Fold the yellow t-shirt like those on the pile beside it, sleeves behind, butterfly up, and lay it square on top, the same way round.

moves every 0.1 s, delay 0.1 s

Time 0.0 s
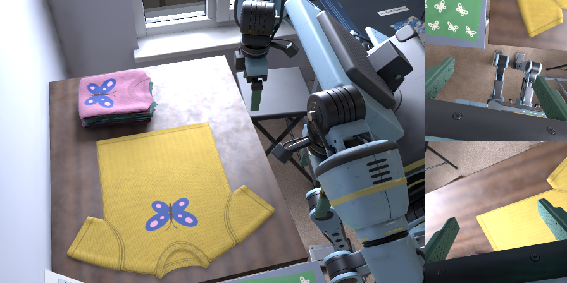C549 R522697461500600501510501400110e538667532 L548682379500600500490500599110e574665316

hold
B505499503
B517495511
B532491521
B544487528
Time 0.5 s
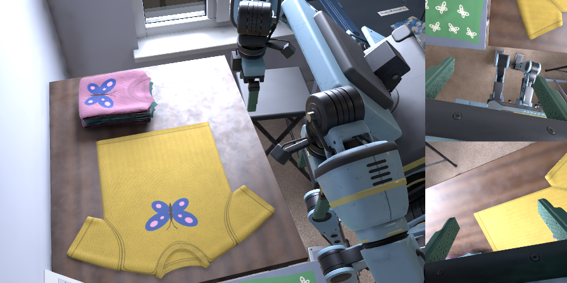C549 R518696459500600501512501401110e534667531 L545682378500600500488500599110e573665316

B550486532
B550486531
B542488527
B528492518
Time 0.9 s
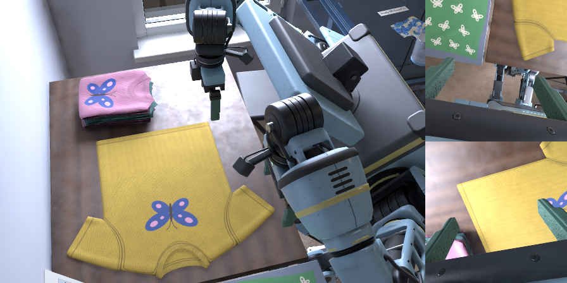C549 R494697452500600501521501402110e505667525 L528682373500600500479500598110e564665314

B512497508
hold
hold
hold
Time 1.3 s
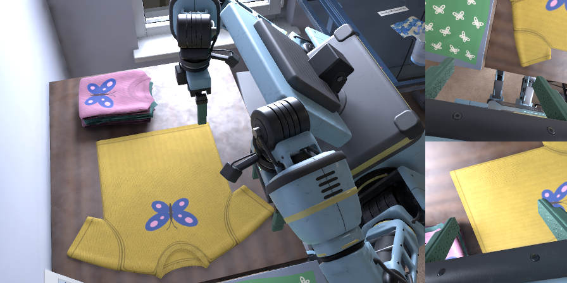C549 R489696449500600501523501403110e494667522 L525682372500600500476500597110e560665313

hold
hold
hold
R497502501500502500500 L497503500500502500500
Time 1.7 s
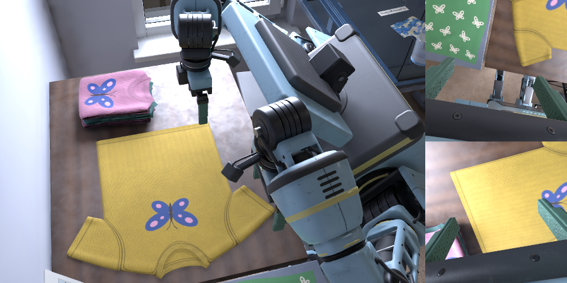C549 R489697449500600501523501403110e495667522 L525682372500600500476500597110e560665313

R494504502500505500495 L492506500500505500495
R490507503500508500500 L487509500500508500500
R487509503500511500496 L484512500500511500493
R483511504500513500500 L480515499500513500500
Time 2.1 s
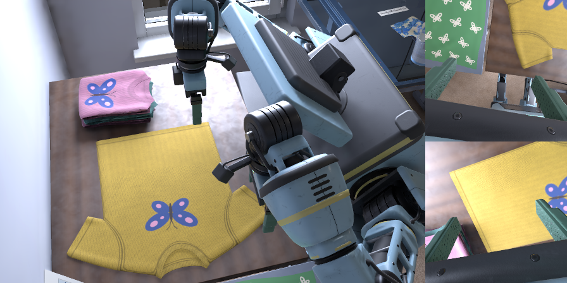C549 R486699450500600501514501401101e494667523 L521685372500600500485500599101e558666313

R481512505500515500496 L478517499500515500496
R481512506500516500500 L477518499500516500500
R481512506500515500496 L477517500500515500496
R481512505500515500500e500503504 L477517500500515501500
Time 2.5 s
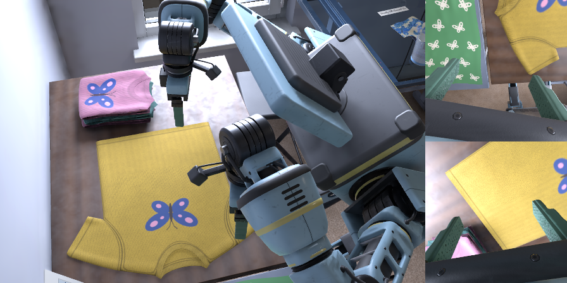C549 R478704453500600501492501400093e493670524 L512693371501600500508500600093e552672314

R481513505500516500496 L477518499500516501496
R481512505500516501500 L477518499500516500500
R481512505499515500496 L476517500499515500495e489508505
R481512505499515500500 L476517500499515500500
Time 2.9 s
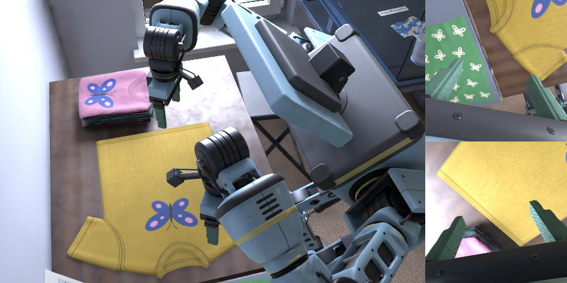C549 R469709455500600501468501405085e493672526 L501700371501600500531500595084e546677315

R481512505500515500496 L477517499500515500496
R482513505500515500500 L477518499500515501500e493502505
R481513505500516500495 L477518499500516501496e495501504
R481512506500516501500 L477516500500516500500e490505507
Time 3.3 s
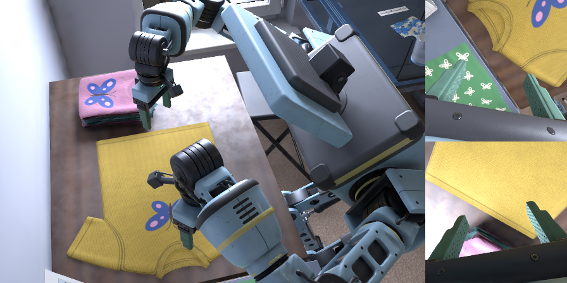C549 R462714457501600500450501413081e492675526 L492707371501600500550500587080e542680318

R481513505500515501496 L477518500500515500496e490509506
R481513505500515500500 L477518499500515500500
R481512505500515500496 L477518499500516500496
R481512505500515500500 L477517499500516501500
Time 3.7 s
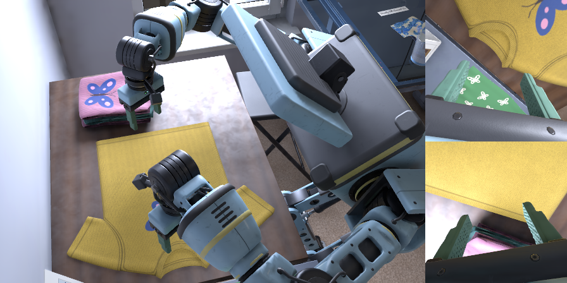C549 R454720459500600500431500428072e491678526 L482715371501600500569500573072e537683321

R481512505500515500496 L477517500500515501496
R481512505500516500500 L477517499500515500500
R481512505500516500496 L477518499500516500495
R481513505500515500500e499503497 L477518500500516500500
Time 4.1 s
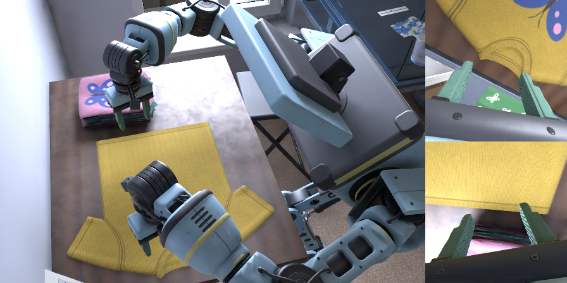C549 R444726462501600500414501449060e489680524 L471723370501600500586499552059e532687325

R482513505500515501497 L477517500500515501497
R483511505500514501500 L479516499500513501500
R485510504500512500500 L482513499500512500500
R489507503500509500500 L487510499500509500500
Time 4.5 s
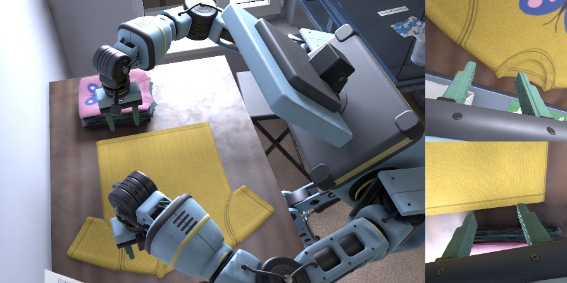C549 R438731464500600500406500466057e488682522 L462730370500600500594500534056e527691330

R493505502500506500500 L491507500500506500500
R497502501 L495503500500503501500
R499500500500500500497
R500499500500500500497 L500500500
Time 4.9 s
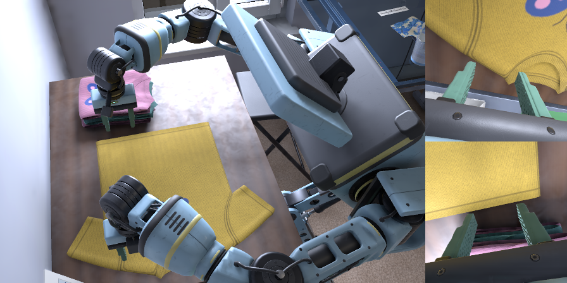C549 R434733465500600500403500476056e487683520 L458733370500600500597500524056e525693333

R500500500
hold
hold
R500502500 L500502500
R500504499 L500505500
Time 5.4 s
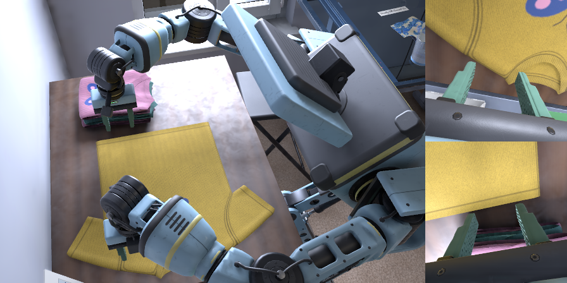C549 R434733465500600500403500476054e487683520 L458733370500600500597500524056e525693333

R500508499 L500508500e499500500
R500510498 L500510500
R499513498 L500512500
R499514498 L500514500499500499500
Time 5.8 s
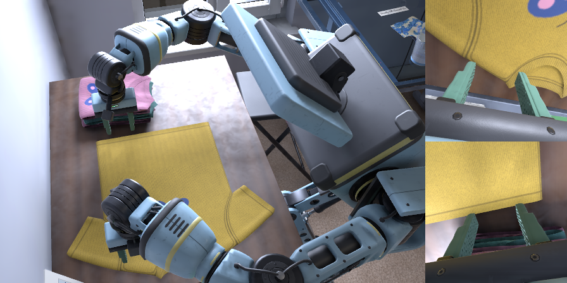C549 R434736464500600500403500476054e487685520 L458737370500600500597500524056e525694333

R500513499 L500513500
R500511499499499501500 L500511501500500500500
R500509499 L501509500
R500506499500500500500 L500506500
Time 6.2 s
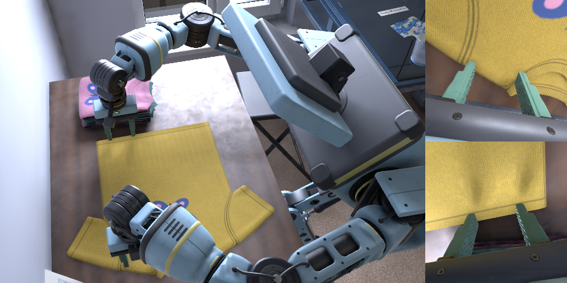C549 R434742464500600500403500475054e486687521 L458742370500600500597500524056e525697333

hold
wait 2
R500500500
hold
R500502500 L500502500
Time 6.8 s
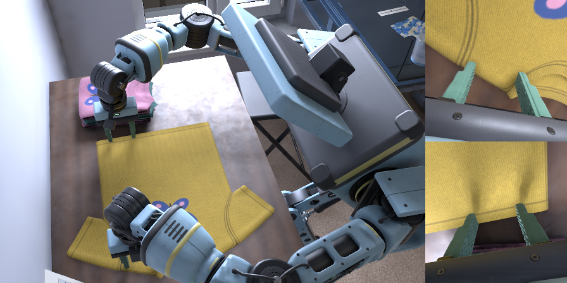C549 R434743463500600500403500475054e486688521 L458743370500600500597500524056e525698332

R500504500 L500504500
hold
hold
hold
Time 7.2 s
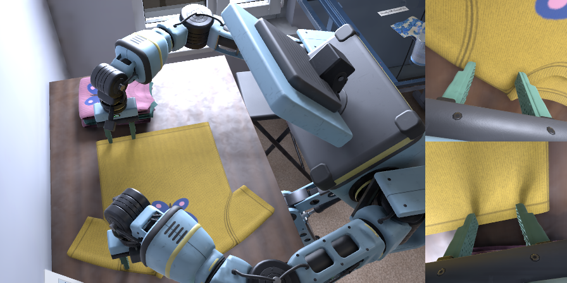C549 R434744463500600500403500475054e486689521 L458744370500600500597500524056e525698332

hold
R500502500 L500502500
R500504500 L500504500
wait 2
L500500500500500500497
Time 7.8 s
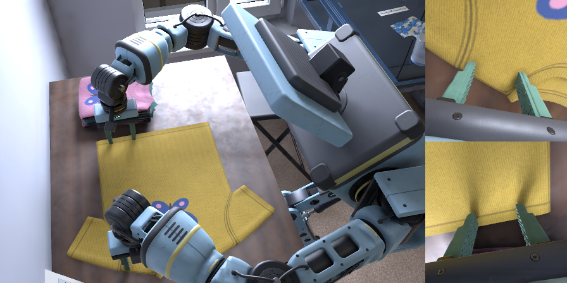C549 R434745463500600500403500475054e486689521 L458745370500600500597500524056e525699332

L500500500500500500496
hold
L500500500500500500503
hold
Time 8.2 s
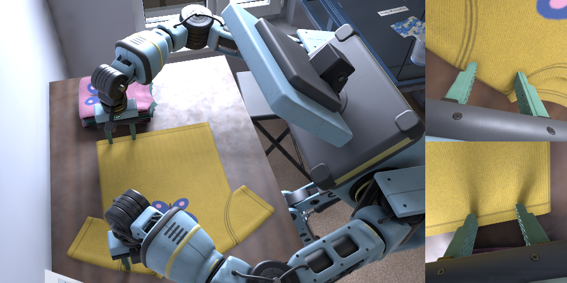C549 R434745463500600500403500475054e486689521 L458745370500600500597500524052e525699332

hold
R500502500 L500502500
R500504500 L500503500
L500503500
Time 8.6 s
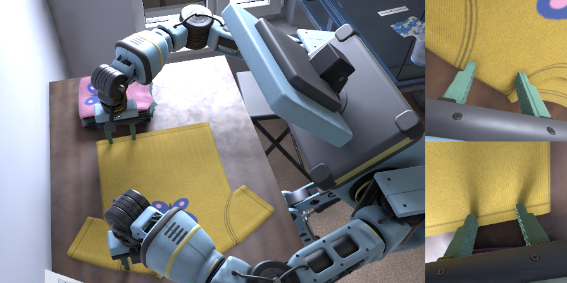C549 R434745463500600500403500475054e486689521 L458745370500600500597500524055e525699332

hold
hold
R499502500
R499504500
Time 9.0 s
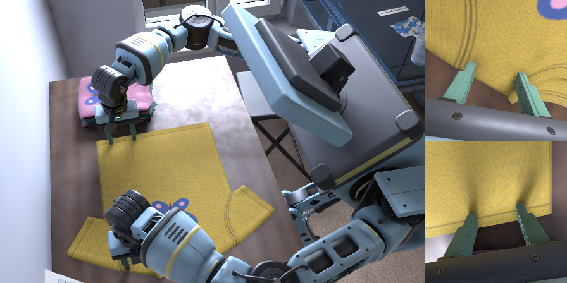C549 R434746463500600500403500475054e486690521 L458746370500600500597500524055e525699332

R500503500
hold
hold
hold
R500504500
R500505500
R500505500
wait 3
R500504500500500500496 L500502500500500500495
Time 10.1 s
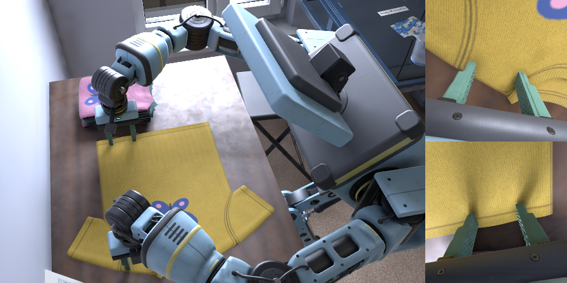C549 R434747463500600500403500475054e486690521 L458746370500600500597500524055e525699332

R500504500500500500490 L500502500500500500490
hold
hold
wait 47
R499503500500500500496 L500502500500500500495
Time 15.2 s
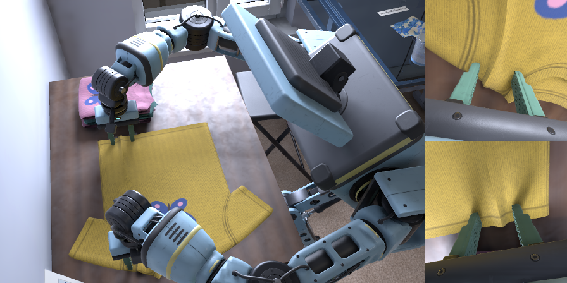C549 R434747463500600500403500475044e486690521 L458746370500600500597500524045e525699332

hold
hold
hold
L499502499
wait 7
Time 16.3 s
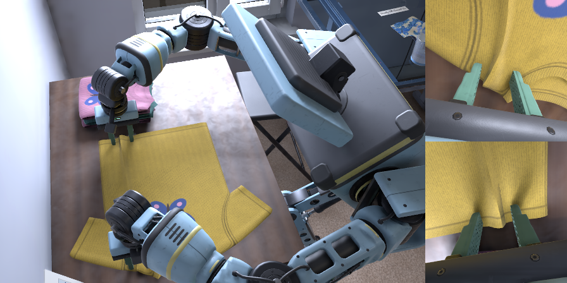C549 R434747463500600500403500475040e486690521 L458746370500600500597500524041e525699332

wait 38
R500504500500500500495 L499502500500500500495
hold
L500502500500500500497
R499503500500500500497
hold
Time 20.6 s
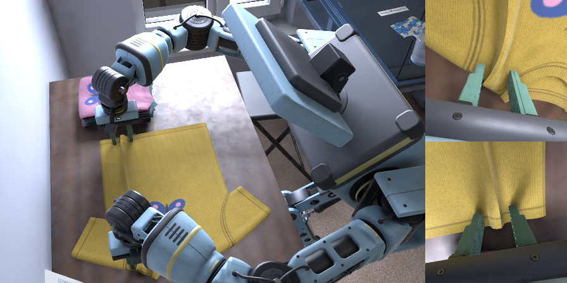C549 R434747463500600500403500475036e486690521 L458746370500600500597500524033e525699332

hold
R500504500500500500497 L499502500500500500497
hold
hold
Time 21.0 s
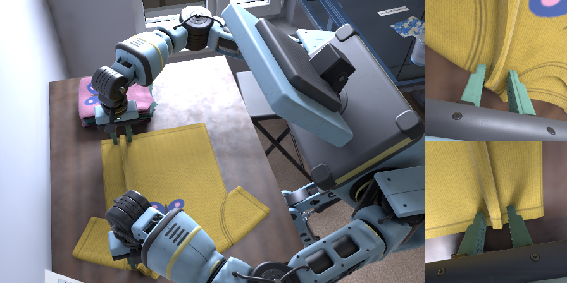C549 R434747463500600500403500475030e486690521 L458746370500600500597500525030e525699332

R499503500500500500495 L500502500500500499496
hold
L499502500499500500497
hold
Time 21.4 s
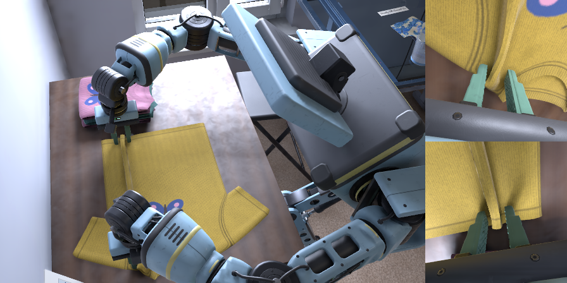C549 R434747463500600500403500475025e486690521 L458746370501600500597499525026e525699332

hold
R500504500500500500495 L500502500500500500497
hold
hold
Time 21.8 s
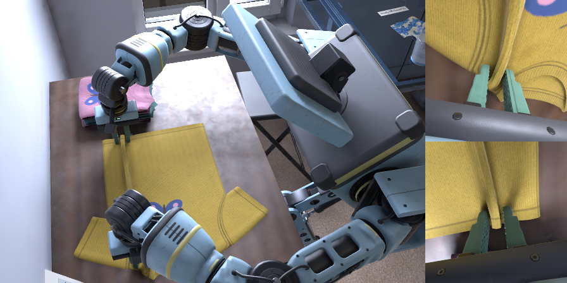C549 R434747463500600500403500475021e486690521 L458746370500600499597500525020e525699332

R500503501500500500495 L499502499500500500495
hold
R499504500500500500497
L500502500
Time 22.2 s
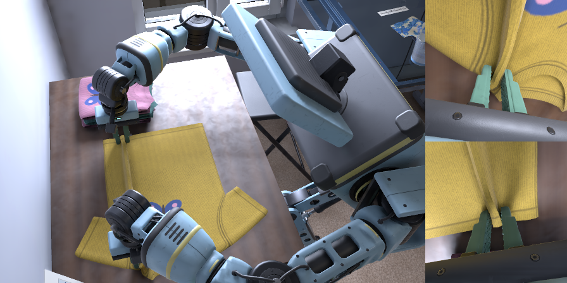C549 R434747463499600500403499475016e486690521 L458746370500600500597500525015e525699332

hold
hold
R499504500500500500495 L500502500500500500492
hold
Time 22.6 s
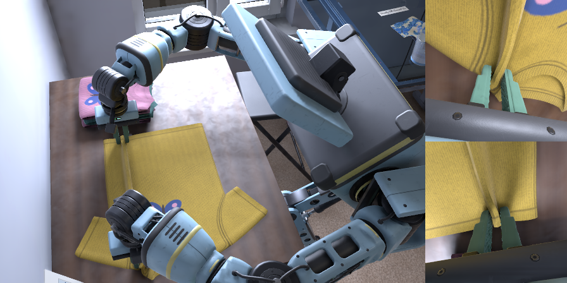C549 R434747463499600500403499475009e486690521 L458746370500600500597500525015e525699332

hold
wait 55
R500500501 L499498500
R499495500500500501500 L498494500500501501500
R499488500499500502495 L497487500500501502495
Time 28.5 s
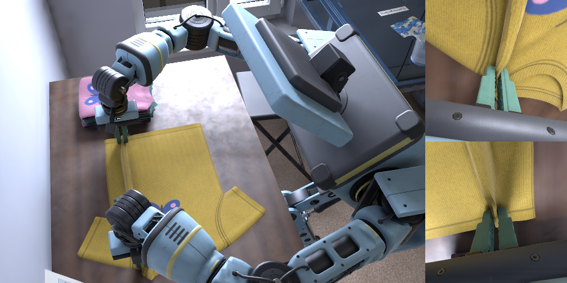C549 R434747463499600500403499475008e486690521 L458745370500600500597500525006e525699332

R499481500499500503500 L497481500499500503500e501487501
R498476500499501504500 L496476500499500504500
R497473499499501506500 L495474500499500506500
R496473499498500508500e506486507 L494474499498500508500
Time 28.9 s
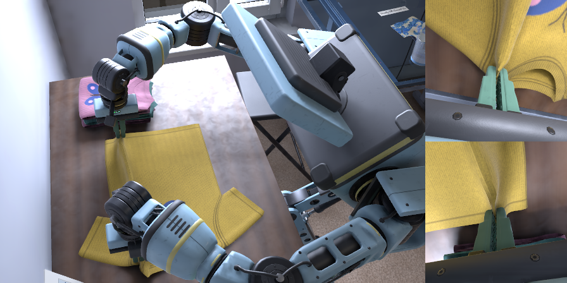C549 R433739463495600499403495476004e487686522 L456738370495600499597505524004e525694332

R495472499498500509500e506485506 L494473499497500509500
R495473499498500510500e507487508 L494473499497500510500
R494472498497500510500e507488508 L493473499498500511500
R493473498497500510500 L493473498498500511500
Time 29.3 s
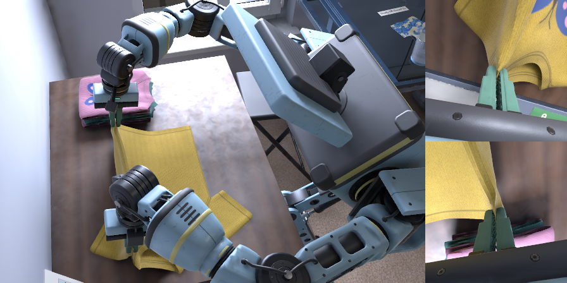C549 R431729463484599496404484476004e489680525 L454727370484599496596516523004e527689331

R493473498497500510500 L493472498497500510500
R493473498498500510500 L493472498497500510500
R492473499498500510500 L492473498498500510500e505486499
R492475499498500510500e502499504 L493475497498500509500
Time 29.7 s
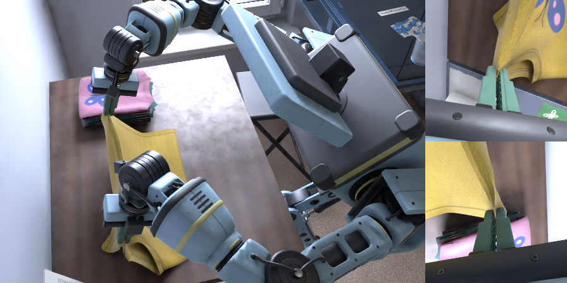C549 R428715462468594492409467477004e492676527 L451714369467594492591534522004e529684330

R493479499498500508500e501501503 L494479498498500508500
R495486499498500506500e501499502 L495485499498500506500
R496488498499500505500e502496501 L497488499499500504500
R498494499 L499494500
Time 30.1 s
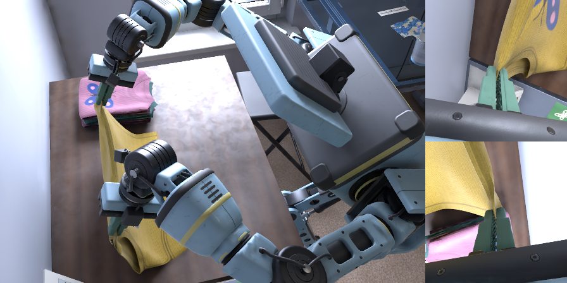C549 R425706461456589489413455479004e493675529 L448705368457589489587545521004e531680330

L499499500500500501500
hold
hold
hold
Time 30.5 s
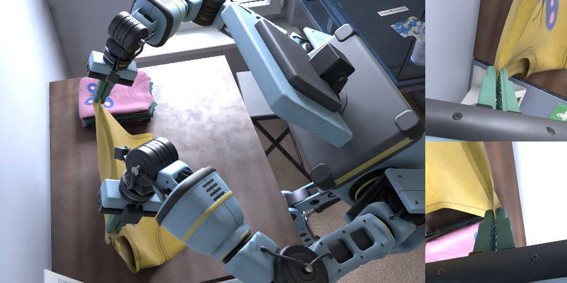C549 R425704461455588489414453479004e493674528 L448703368455589489586546521004e531679330

hold
hold
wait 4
R499496500499500501500 L499495499499500502500
R497490500499500503500e499504501 L497490499499500504500
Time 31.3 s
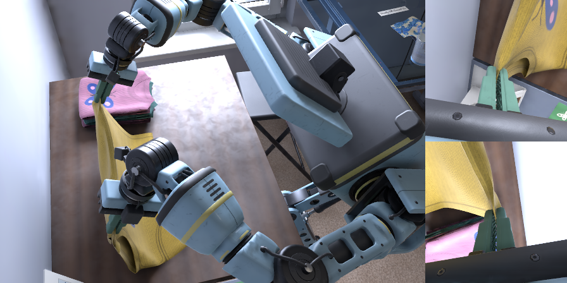C549 R425704461455588489414453478004e493674528 L448703368455589489586546521004e531679330

R495483499499500506500e498505500 L496483499499500506500
R494479498498500508500 L494479498498500507500
R492474498497500509500 L492473498498500509500
R491470498497500510500e500497498 L491471498498500510500
